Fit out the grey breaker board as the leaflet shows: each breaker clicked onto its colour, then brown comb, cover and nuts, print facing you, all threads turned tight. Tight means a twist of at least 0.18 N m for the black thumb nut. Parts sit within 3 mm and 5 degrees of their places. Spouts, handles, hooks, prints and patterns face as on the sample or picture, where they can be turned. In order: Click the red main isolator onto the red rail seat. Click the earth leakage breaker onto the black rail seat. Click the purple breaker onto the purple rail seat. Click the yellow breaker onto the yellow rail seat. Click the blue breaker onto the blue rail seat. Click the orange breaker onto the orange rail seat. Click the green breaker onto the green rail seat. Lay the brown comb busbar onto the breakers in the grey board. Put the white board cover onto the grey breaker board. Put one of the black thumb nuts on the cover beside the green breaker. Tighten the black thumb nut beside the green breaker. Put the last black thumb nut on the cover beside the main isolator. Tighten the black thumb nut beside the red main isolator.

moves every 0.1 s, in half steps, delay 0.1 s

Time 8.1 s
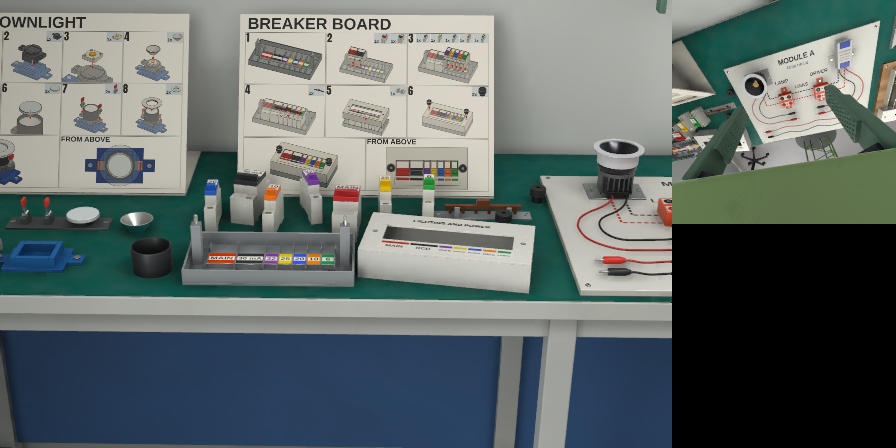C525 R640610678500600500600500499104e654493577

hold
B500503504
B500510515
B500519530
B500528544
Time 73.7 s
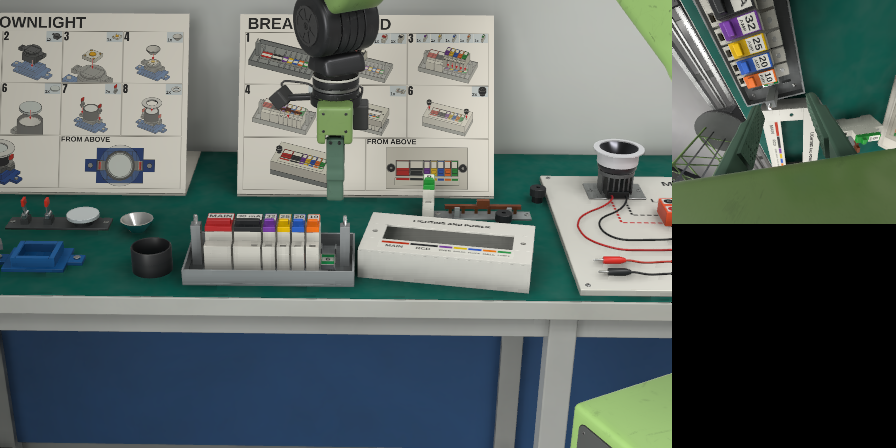C525 R503660616500600500501500600055e541503561

R577494573500504500500
R577500573
R574504573501502499500
R572510572501502499500
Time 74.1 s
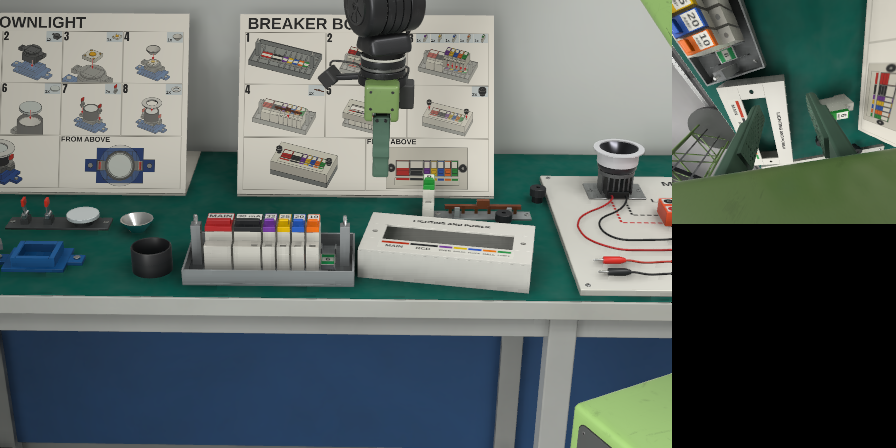C525 R520659632500600500504500600055e553504569

R569514566500504500500
R558518555
R543522541
R526526525
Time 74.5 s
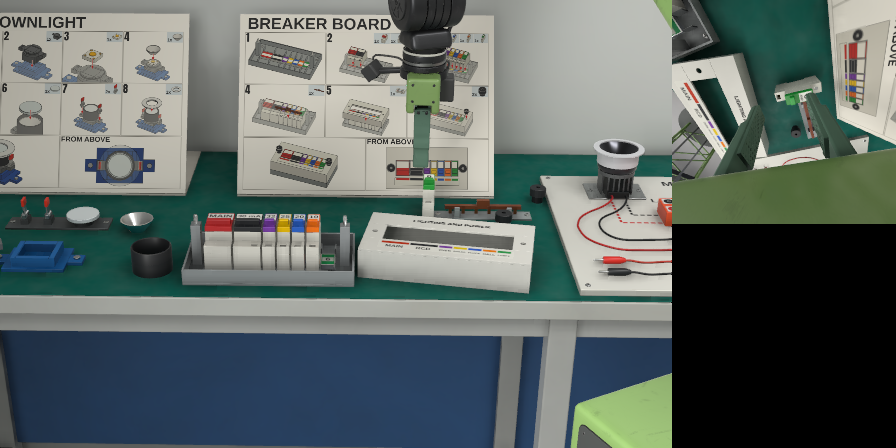C525 R534661646500600499506501600055e563509578

R512528514
R503522506
R500512500
hold
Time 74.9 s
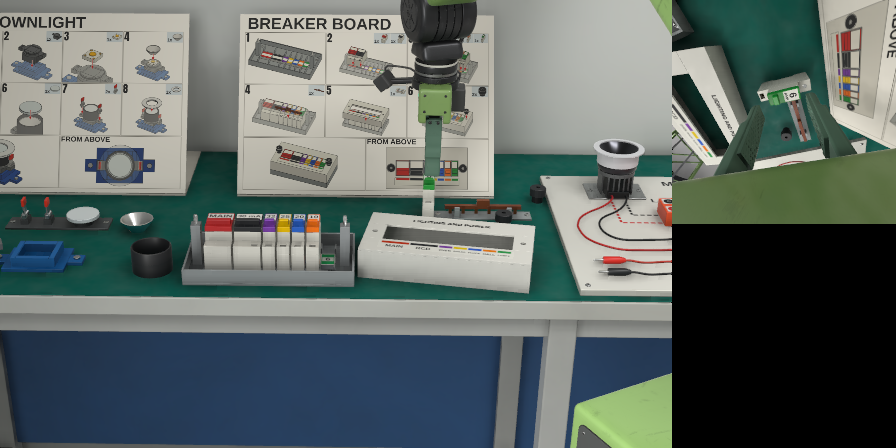C525 R538667650500600500506500600055e565514582

hold
hold
R500512500500502500500
R501526501
R501536501
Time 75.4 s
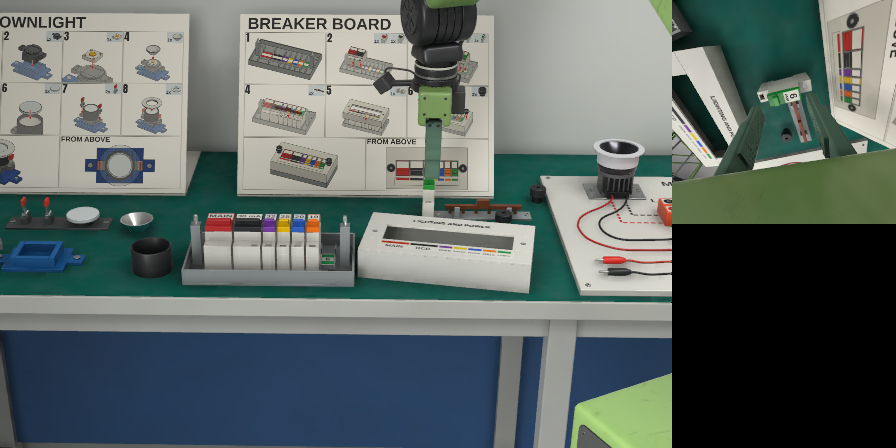C525 R538668649500600500506500600055e565515582

R500534500
R500526500
R500518500
hold
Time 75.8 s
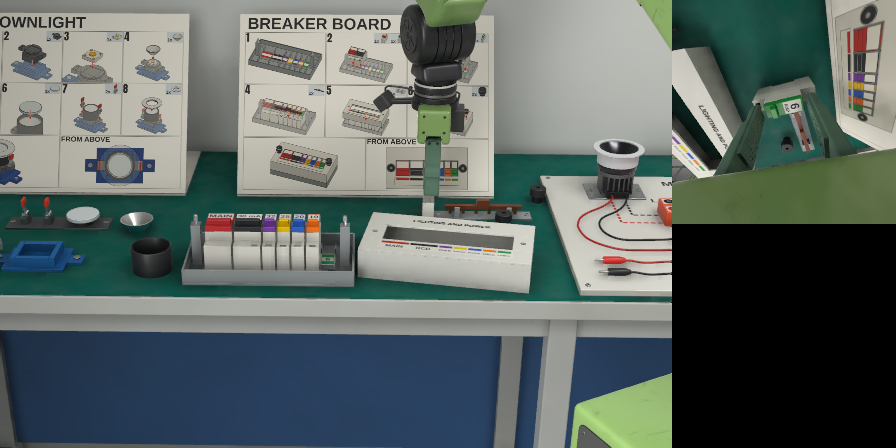C525 R538675650500600500507500600055e564519585

R500502500
hold
hold
R500500500501500499478
hold
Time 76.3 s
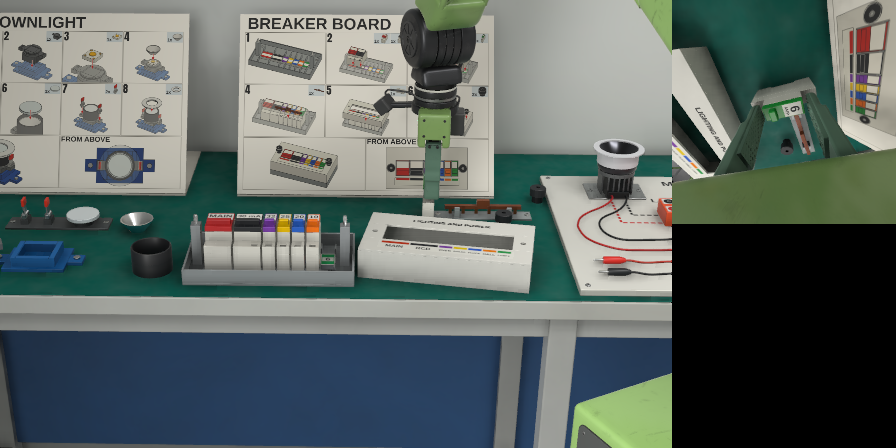C525 R538676650500600500507500600055e564520585

hold
hold
hold
hold
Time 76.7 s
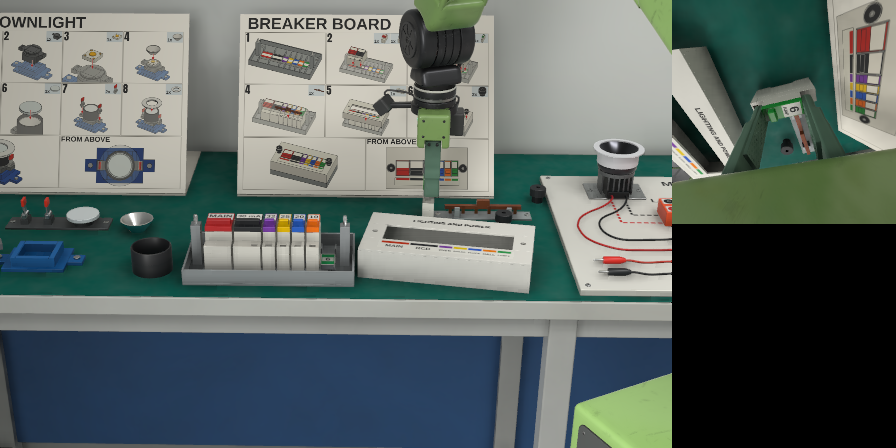C525 R538676650501600500507500600044e563520585

R500492500
R500478500
R496460496
R491448489
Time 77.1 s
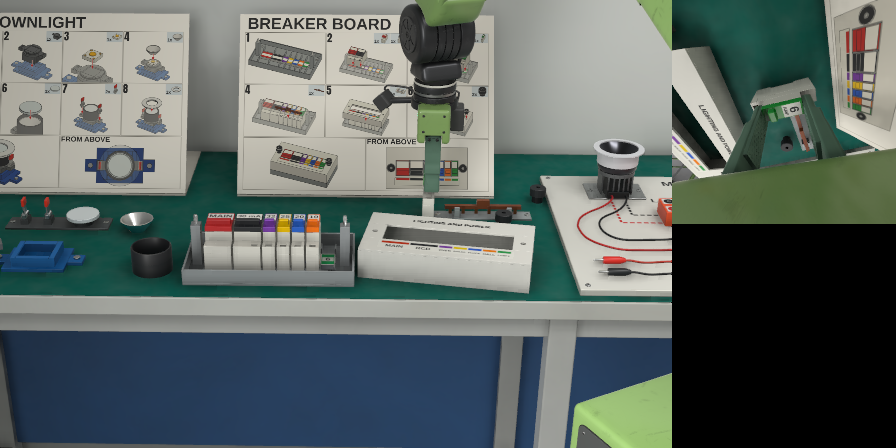C525 R538673650501600500507500600044e564519584

R478444474
R459442456499498501500
R445446439500496500500
R438454432500496500500
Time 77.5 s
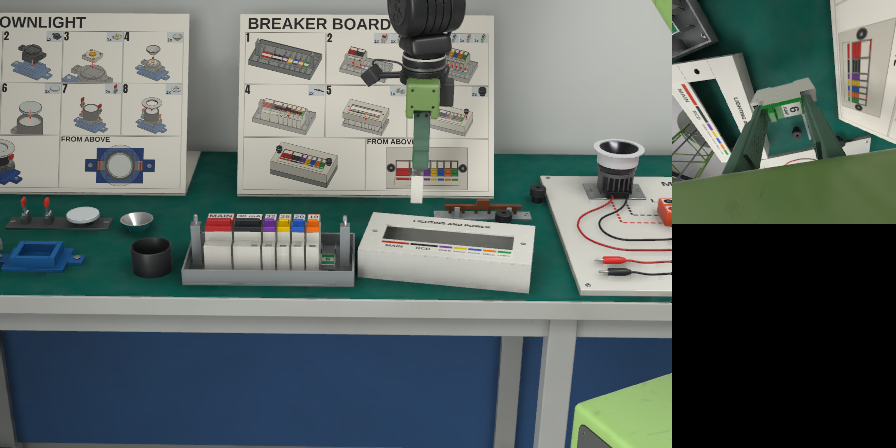C525 R531661642500600500506500600044e562509577

R433462428
R432468427500498500500
R432474424500496500500
R430478422
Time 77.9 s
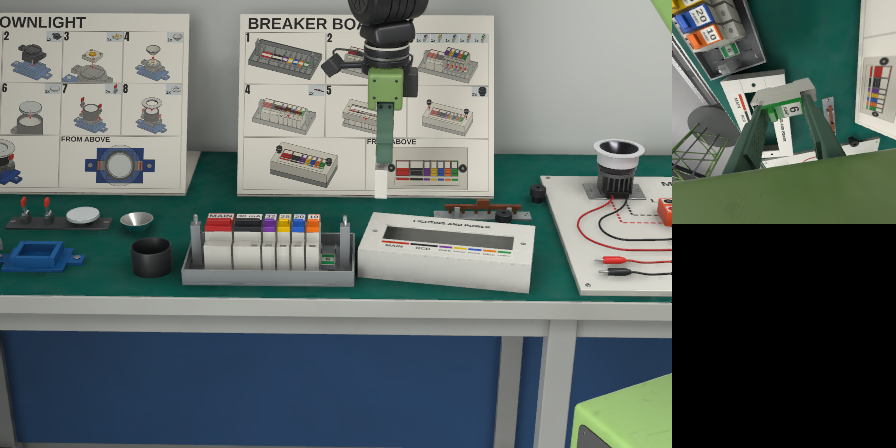C525 R517653627500600501503499600044e553500565

R433488428499496501500
R439498433
R452512446
R467526463
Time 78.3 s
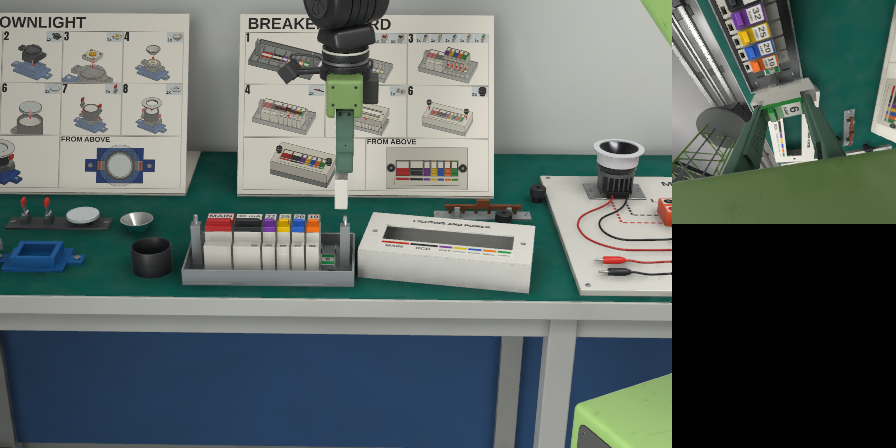C525 R503651612500600501501499600044e544495555

R481542479499498499500
R493556493
R497558500
R500550500
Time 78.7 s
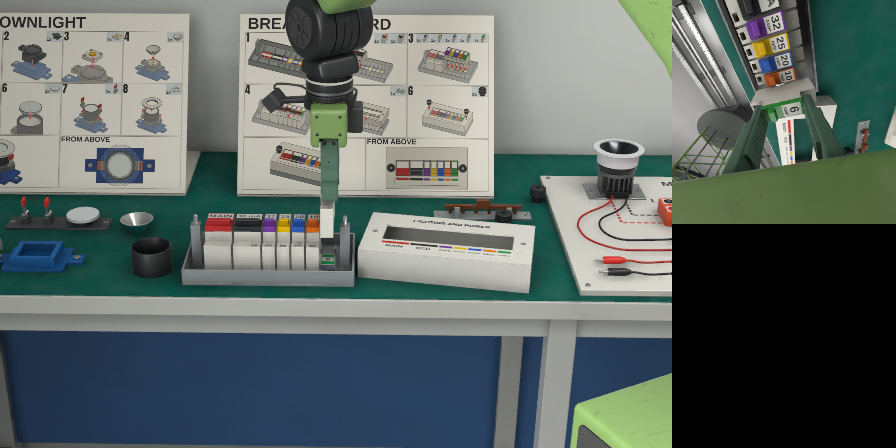C525 R500661608501600500500500600044e538500556

R500532500501500501500
R500518500
R500508500
R500502500
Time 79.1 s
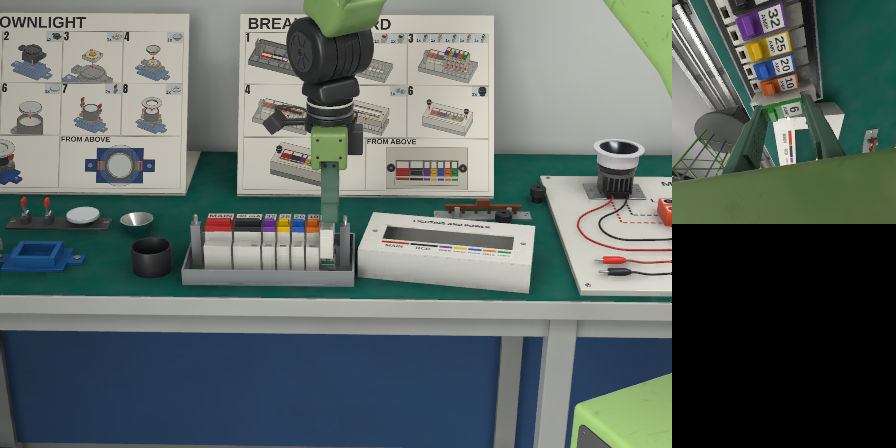C525 R500668608500600501500499600044e536505559

hold
hold
R501508501
R501516501
R500520500
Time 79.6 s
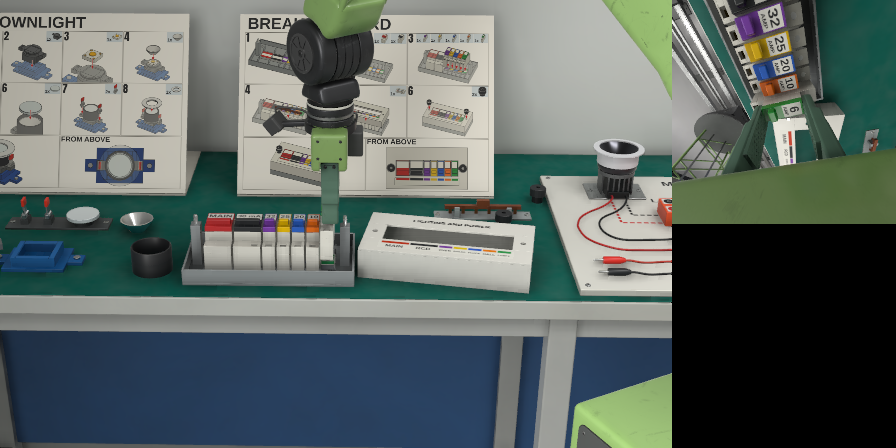C525 R500668608500600501500499600044e535506559

R500520500
R500520500
R500520500
R500520500
